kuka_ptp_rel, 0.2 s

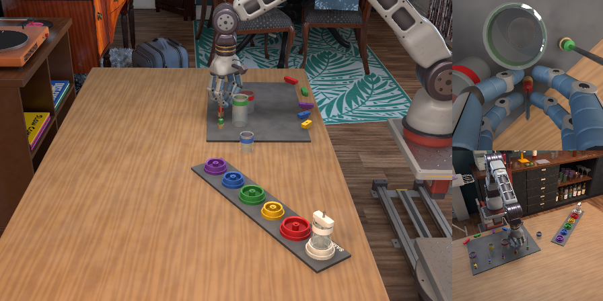R joints 2 37 84 0 59 -43, 936 -21 67, 0 -1 -100, 75 66 0, 8, tips 18 -11 146, 18 13 146, -18 10 147, -18 -13 146. Torso joints 344. Base. Camera 943 1577 772, -1 -88 -48, -100 0 1

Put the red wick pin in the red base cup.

GRIP(1.1)
SET_thumb({thumb_x 0.0, thumb_y 2.5, thumb_z 0.0})
SET_index({index_x 0.0, index_y -2.3, index_z 0.0})
SET_middle({middle_x 0.0, middle_y -2.8, middle_z 0.1})
SET_ring({ring_x 0.0, ring_y 2.3, ring_z 0.0})
